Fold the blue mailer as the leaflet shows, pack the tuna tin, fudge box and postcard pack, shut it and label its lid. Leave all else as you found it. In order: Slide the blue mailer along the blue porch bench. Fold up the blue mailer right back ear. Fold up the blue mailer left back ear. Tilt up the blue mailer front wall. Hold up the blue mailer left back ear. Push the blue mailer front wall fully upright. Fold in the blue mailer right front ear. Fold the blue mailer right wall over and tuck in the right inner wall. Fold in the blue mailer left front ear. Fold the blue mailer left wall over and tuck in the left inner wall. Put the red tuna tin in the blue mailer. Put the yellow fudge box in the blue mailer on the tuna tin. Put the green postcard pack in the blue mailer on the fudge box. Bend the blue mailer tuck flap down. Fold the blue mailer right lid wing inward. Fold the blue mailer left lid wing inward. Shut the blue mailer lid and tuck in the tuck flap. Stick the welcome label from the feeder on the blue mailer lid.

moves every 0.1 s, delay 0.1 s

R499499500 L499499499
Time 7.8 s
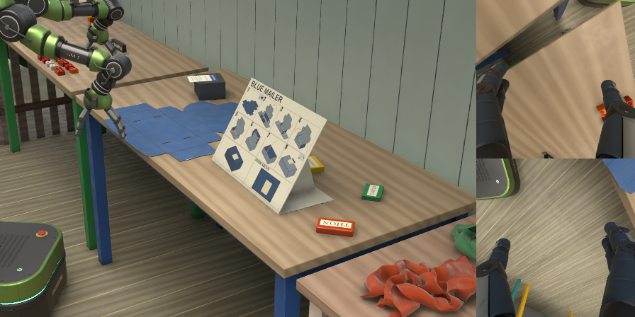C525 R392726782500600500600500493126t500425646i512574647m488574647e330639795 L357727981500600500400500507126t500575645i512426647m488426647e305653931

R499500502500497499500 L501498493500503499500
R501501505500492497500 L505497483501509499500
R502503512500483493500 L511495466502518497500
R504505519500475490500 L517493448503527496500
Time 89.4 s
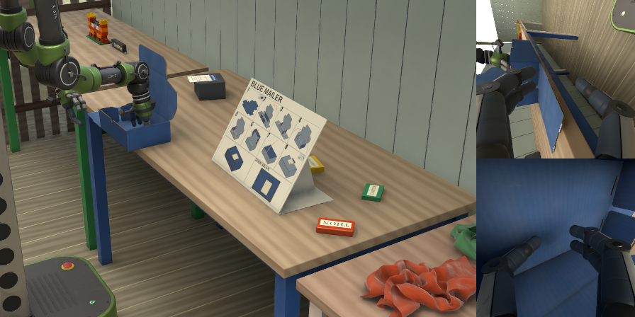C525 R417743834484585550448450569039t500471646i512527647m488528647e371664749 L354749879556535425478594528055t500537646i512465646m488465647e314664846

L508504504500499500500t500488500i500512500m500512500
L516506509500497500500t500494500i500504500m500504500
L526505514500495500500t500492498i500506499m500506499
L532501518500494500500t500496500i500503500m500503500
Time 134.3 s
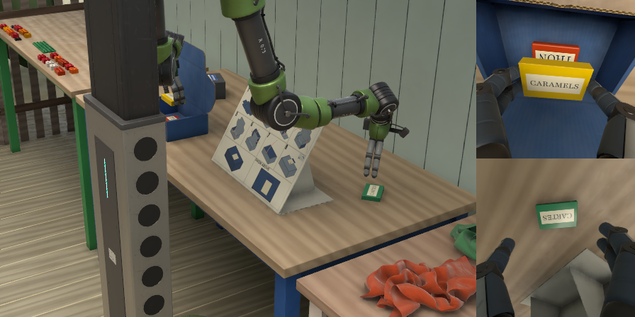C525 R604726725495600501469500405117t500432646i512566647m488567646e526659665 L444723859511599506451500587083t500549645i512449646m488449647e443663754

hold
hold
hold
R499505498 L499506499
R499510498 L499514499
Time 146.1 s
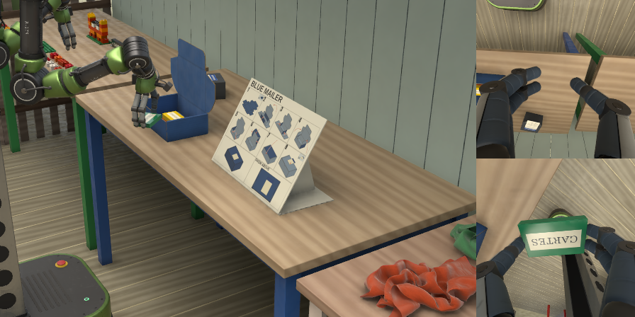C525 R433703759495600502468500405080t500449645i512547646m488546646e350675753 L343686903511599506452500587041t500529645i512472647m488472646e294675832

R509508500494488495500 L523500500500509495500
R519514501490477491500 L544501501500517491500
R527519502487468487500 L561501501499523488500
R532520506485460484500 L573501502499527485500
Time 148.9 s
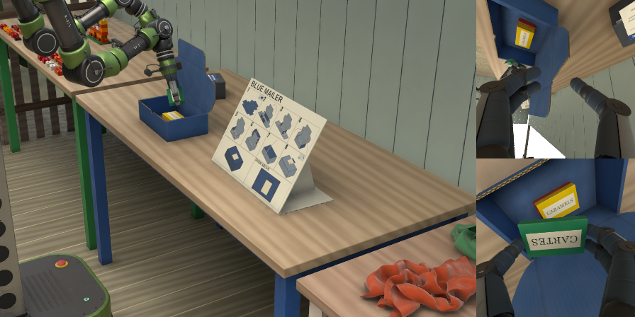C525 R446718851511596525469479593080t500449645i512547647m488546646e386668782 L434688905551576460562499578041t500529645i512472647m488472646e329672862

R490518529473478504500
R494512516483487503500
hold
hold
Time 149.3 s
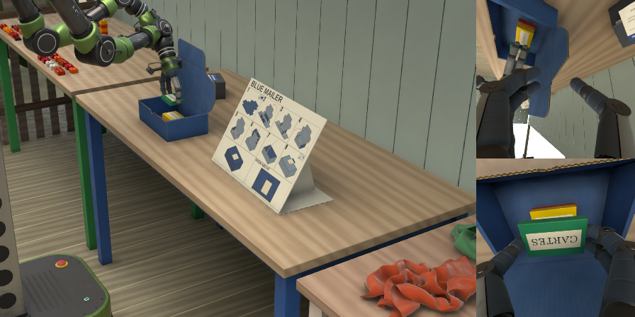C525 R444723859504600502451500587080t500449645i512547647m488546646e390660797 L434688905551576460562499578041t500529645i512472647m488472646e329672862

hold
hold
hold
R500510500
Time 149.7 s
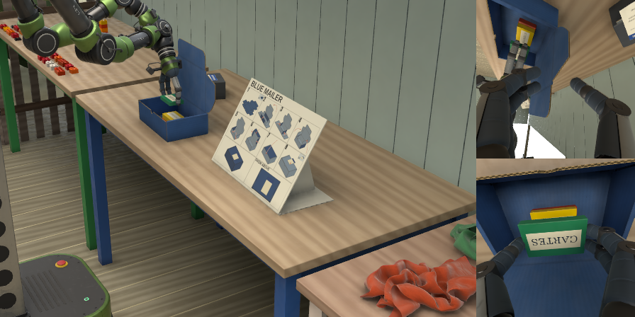C525 R444723858504600502451500587080t500449645i512547647m488546646e390660797 L434688905551576460562499578041t500529645i512472647m488472646e329672862

R500521500
R500531500500499500500
R500534500
R500529500
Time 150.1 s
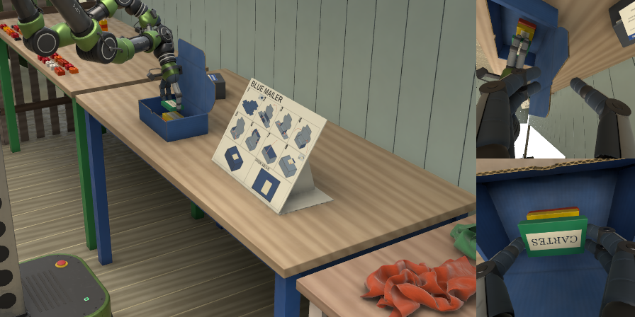C525 R444731859504600502451500587080t500449645i512547647m488546646e391658799 L434688905551576460562499578041t500529645i512472647m488472646e329672862

R499521499
hold
R500504499
hold
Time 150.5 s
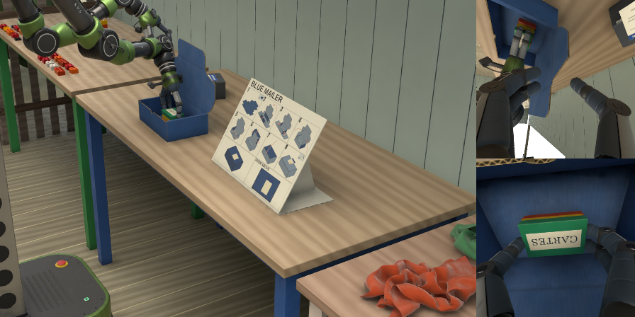C525 R444737859504600502450500587080t500449645i512547647m488546646e392657800 L434688905551576460562499578041t500529645i512472647m488472646e329672862

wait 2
Rt500510500i500493500m500492499
R499497499t500503500i500498500m500497500
R499492498t500499500i500501500m500501500
R499483499t500498500i500502500m500502500
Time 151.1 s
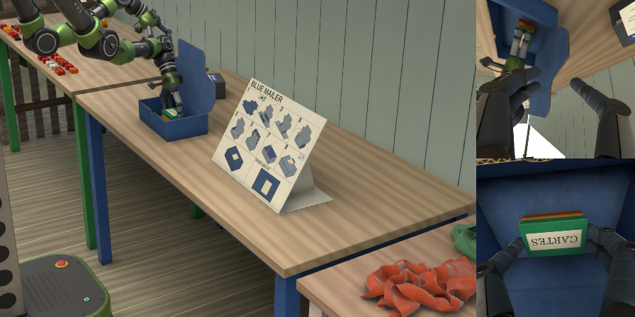C525 R444736859504600502450500587082t500448645i512548647m488547646e392657800 L434688905551576460562499578041t500529645i512472647m488472646e329672862

R499461501502497499500t500497500i500503500m500503500
R498439505503493499500t500496500i500504500m500504500
R491424511507482496500t500490500i500512500m500512500
R484419516510472493500t500492500
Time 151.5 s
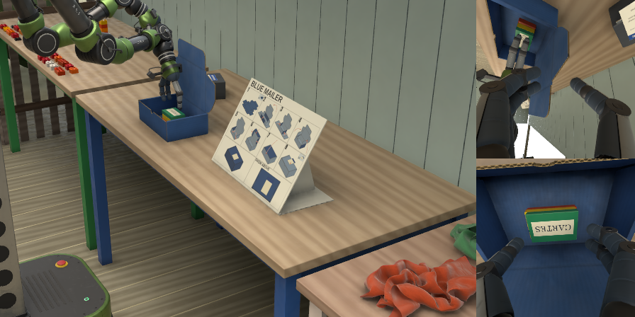C525 R444720861505600506444498583093t500443645i512553647m488553647e389661796 L434688905551576460562499578041t500529645i512472647m488472646e329672862

R476419516512465489500t500495500
R472418515513463487500
R472417513512463485500
R476417514512463483500
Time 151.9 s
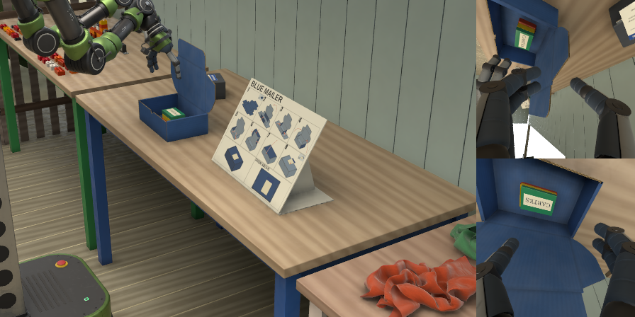C525 R436694867512596523416498555105t500438645i512561647m488560646e381667788 L434688905551576460562499578041t500529645i512472647m488472646e329672862

R487420520512462480500
R500427528513461478500
R520449540513465479500
R536475547512470482500
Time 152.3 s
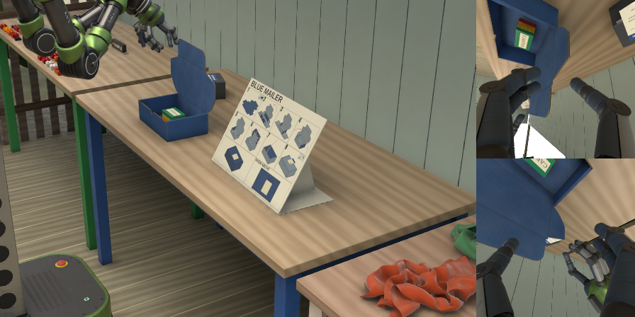C525 R435671876519588543402513516105t500438645i512561647m488560646e378668786 L434688905551576460562499578041t500529645i512472647m488472646e329672863

R539496543509479488500
R532506533507487492500
R519507519
hold
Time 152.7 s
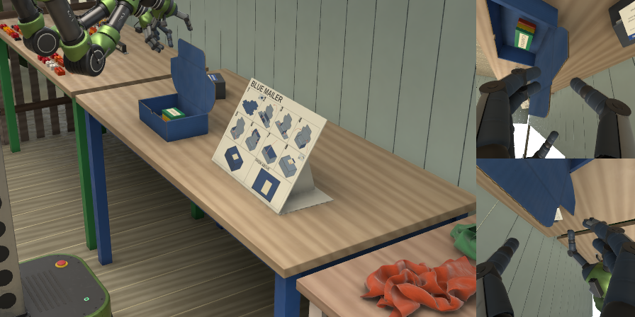C525 R446670889520582553403524499105t500438645i512561647m488560646e383666789 L434688905551576460562499578041t500529645i512472647m488472646e329672862

hold
hold
hold
hold
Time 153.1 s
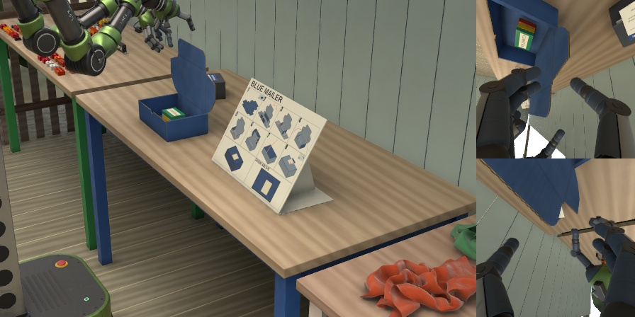C525 R446671889520582554403524499105t500438645i512561647m488560646e383666789 L434688905551576460562499578041t500529645i512472647m488472646e329672862

L506507495t500496501i500505500m500504501
L512515491500500501500
L519524486t500496500i500505500m500505500
L522529484499500502500t500494500i500505500m500506500
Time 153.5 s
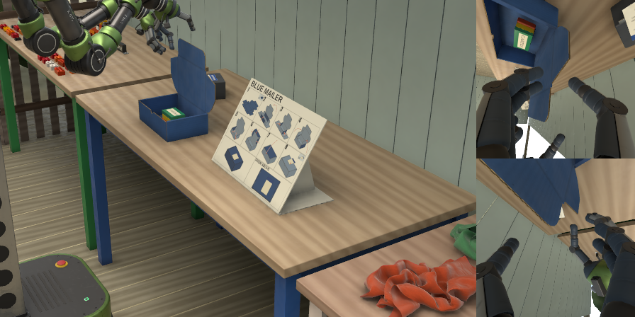C525 R446671889520582554403524499105t500438645i512561647m488560646e383666789 L437692903551576460562500578033t500526646i512476647m488476647e330671862

L522529484499500502500t500494500i500505500m500506500
L519525486t500495500i500505500m500506500
L512516490t500495500i500505500m500506500
R500501499 Lt500495500i500505500m500506500
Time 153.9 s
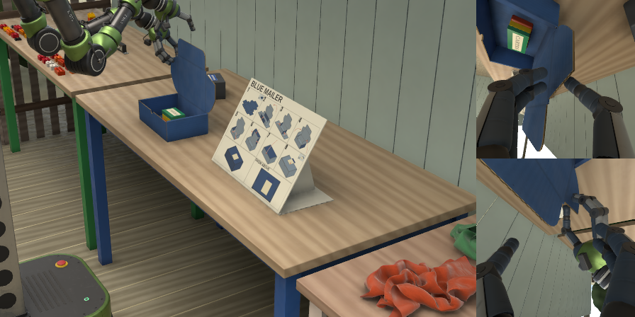C525 R446671889520582554403524499105t500438645i512561647m488560646e383666789 L443701898549577459562502578020t500519646i512482647m488482647e333671861

R500510499500499500500 Lt500495500i500505500m500506500
R500519499 Lt500495500i500505500m500506500
R497526496 Lt500495500i500506500m500506500
R493525494 L499499498t500495500i500506500m500506500
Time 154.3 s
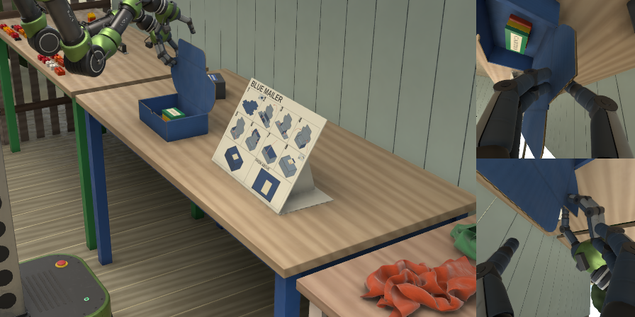C525 R446676889520582554403524498105t500438645i512561647m488560646e382667787 L444701898549577459562501578008t500513646i512488647m488488647e333671861

R487518490 L494500496502499496500t500495500i500506500m500504500
R482510488 L489501492504499492500t500499500i500506500m500501499
R479503487 L484501489506498489500t500495497i500503498m500506497
R477501486 L482501488506498489500t500486493i500509495m500514494
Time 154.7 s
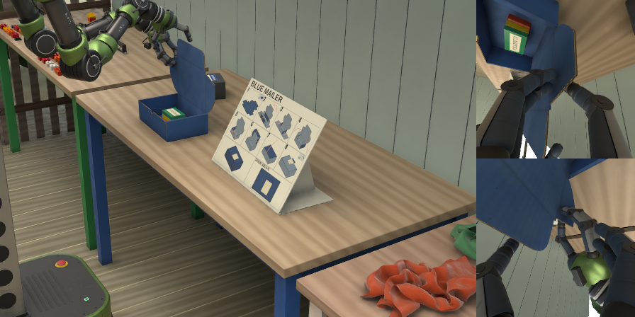C525 R441680886520582554403524498105t500438645i512561647m488560646e379670782 L441701896556574463561493579001t500511645i512495646m488490647e327673858

R475501485501500499500 L487500491505498492500t500477488i500514492m500520491
R473504484501500498500 L493500495t500476487i500515492m500521490
R471510483502500496500 L498499498501500498500
R471515483503500495500 Lt500478487
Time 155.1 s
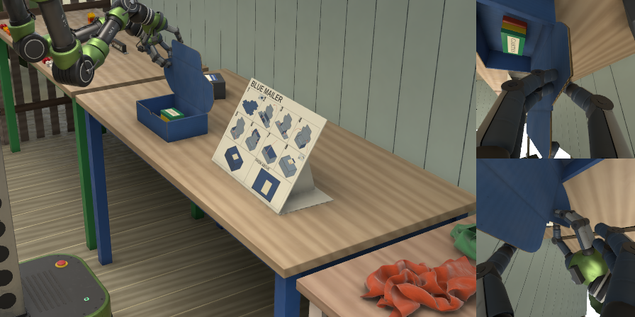C525 R434682882521581555404526499106t500438645i512561647m488560646e374672776 L438702895560573466560487579000t500509645i512496645m488492646e321675854

R472523483504500494500
R475530485504500494500 L500499499
R482537488503500494500t500505502
R488542493503500495500t500506502
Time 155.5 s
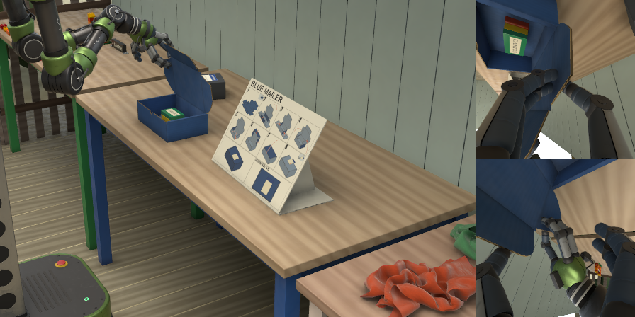C525 R425689877528576558406534500109t500435644i512561647m488560646e368675765 L438702894560572466560487579000t500508644i512496645m488491647e321675854

R496542497504500495500t500506502
R501543500504500495500t500507502 Lt500479488m500523488
R507542503503500496500t500510503
R512540505502500497500t500513503
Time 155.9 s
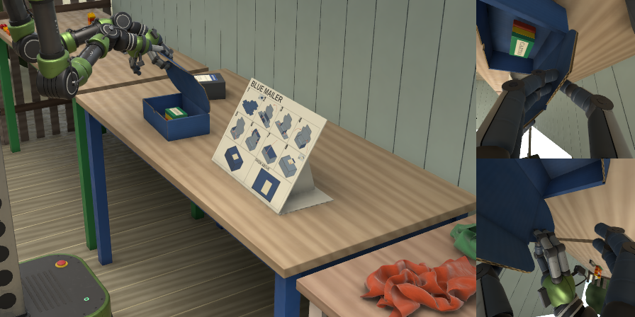C525 R426700877534571562409542501114t500429643i512561647m488560646e367676760 L438704894559573465561488579000t500508644i512497645m488489647e321675854

R516536507502500499500t500517504
R516531507501501500500t500519504 Lm500523489
R511523505t500520504
Rt500519504
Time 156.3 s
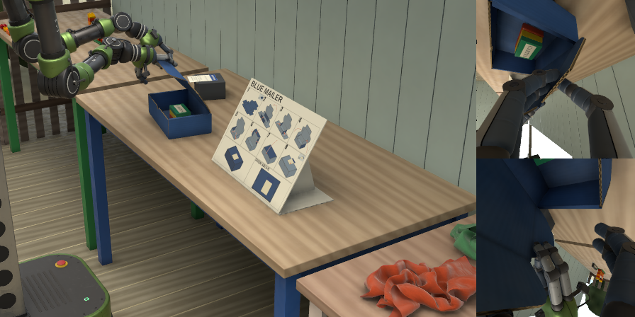C525 R431707880537568563411546503108t500435644i512561647m488560646e368675763 L438703894560573466561487578000t500508644i512497644m488486648e321675854

R501510500t500517503
Rt500515503
hold
hold
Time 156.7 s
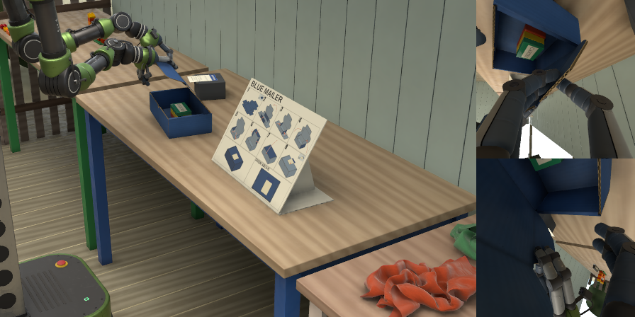C525 R431708880537568563411546503104t500440646i512561647m488560646e368675764 L438703894559573466561487578000t500508644i512497645m488486648e321675854

R496504498t500504501i500492500m500491500
R494500496t500501500i500488500m500487500
R492495495t500501500i500488500m500487500
R491491494t500502500i500488500m500487500
R491488494501500502500t500503501i500488500m500487500 Lm500528487
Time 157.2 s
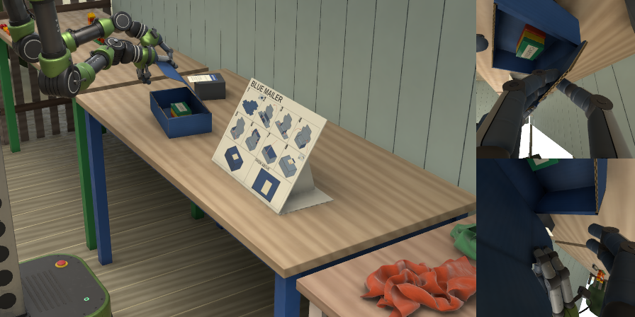C525 R430707880536569562411545502096t500435644i512549647m488548646e368676763 L438702894560572465561487578000t500507644i512497645m488485648e321675854

R492486494i500488500m500489500
R494482495500501502500t500511502i500498500m500498500 Lt500481489m500529486
R496478497499501503500t500521503i500495500m500495500
R498475499498501505500t500531501i500489498m500488498
